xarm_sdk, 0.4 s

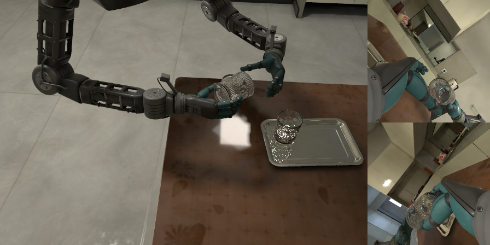R 473 -13 970, 10 100 0, 100 -10 1, 66, tips 16 3 125, 21 85 125, 4 83 125, -12 79 122. L 478 104 967, -10 -100 1, -100 10 0, 96, tips 15 11 123, 21 -105 124, 4 -105 125, -13 -106 122. Base. Camera 950 -602 1623, -53 45 -72, 65 76 0
right.set_servo_cartesian([472.6, -13.1, 969.8, 74.3, -89.4, -169.8])
right.set_gripper_position(587)
right.move_thumb(15.6, 2.7, 124.8)
right.move_index(21.0, 84.6, 125.5)
right.move_middle(3.6, 83.3, 125.2)
right.move_ring(-12.4, 78.7, 121.7)
left.set_servo_cartesian([477.6, 103.5, 967.0, 15.7, -89.7, 68.6])
left.set_gripper_position(850)
left.move_thumb(15.1, 11.1, 123.3)
left.move_index(20.8, -105.3, 124.2)
left.move_middle(4.0, -105.1, 125.5)
left.move_ring(-12.6, -105.8, 121.8)
base.move(0.0, 0.0, 0.0)

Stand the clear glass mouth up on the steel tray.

right.set_servo_cartesian([472.4, -13.0, 970.0, 76.9, -89.4, -172.3])
right.set_gripper_position(457)
right.move_thumb(17.5, 30.6, 122.8)
right.move_index(20.4, 66.2, 123.4)
right.move_middle(4.7, 73.2, 123.3)
right.move_ring(-12.5, 79.1, 121.7)
left.set_servo_cartesian([476.2, 85.1, 968.6, -10.5, -89.2, 95.3])
left.move_thumb(15.0, 11.3, 123.6)
left.move_middle(4.0, -104.9, 125.5)
base.move(-0.2, -0.1, 0.0)
